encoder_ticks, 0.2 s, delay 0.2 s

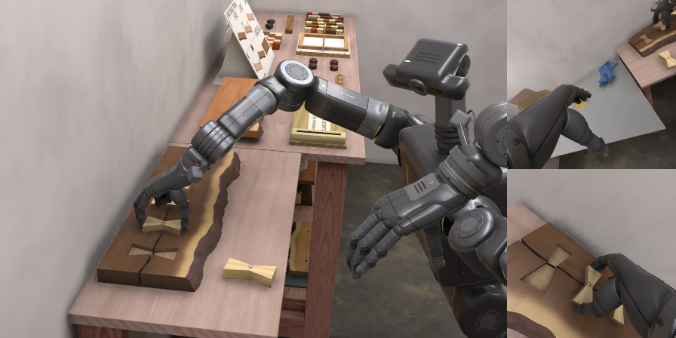R joints 124 12 -110 75 -102 68 -104, 664 -32 49, 0 1 -100, 99 -16 0, 75, tips 15 3 124, 24 94 125, 6 93 125, -11 43 56, -22 42 51. L joints 58 113 5 105 115 -97 16, 306 447 290, 0 0 -100, -100 0 0, 96, tips 15 12 123, 21 -106 124, 4 -106 125, -13 -107 122, -28 -104 102. Torso joints 145. Base. Camera 548 1131 779, -6 -89 -46, -100 5 3
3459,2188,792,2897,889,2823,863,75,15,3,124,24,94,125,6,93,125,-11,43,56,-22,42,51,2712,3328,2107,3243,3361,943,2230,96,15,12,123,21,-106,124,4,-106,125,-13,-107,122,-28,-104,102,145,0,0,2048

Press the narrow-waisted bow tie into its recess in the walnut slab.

3466,2190,797,2900,899,2834,856,61,18,51,115,22,70,125,5,68,121,-10,42,56,-21,41,51,2714,3330,2109,3242,3364,941,2229,96,15,12,123,21,-106,124,4,-106,125,-13,-107,122,-28,-104,102,144,0,0,2048
